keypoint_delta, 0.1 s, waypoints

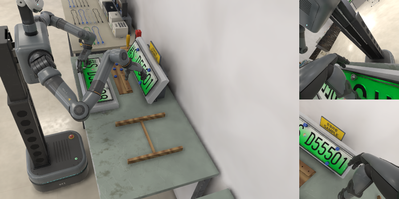R -7 943 1180, -3 100 9, 92 -1 38, 80, tips 17 -2 124, 28 95 125, 6 95 125, -17 95 121. L -373 1128 1480, 14 99 -6, 41 0 91, 96, tips 17 12 122, 29 -106 123, 6 -104 124, -13 -40 66. Base. Camera 1209, 6 69 72, 100 -9 0

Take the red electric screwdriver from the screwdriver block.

R501500500494500499502501502t500500500i500500500m500500500r500500500 L500500500498501500499500499t500501500i500500500m500497500r500500500 B500500500
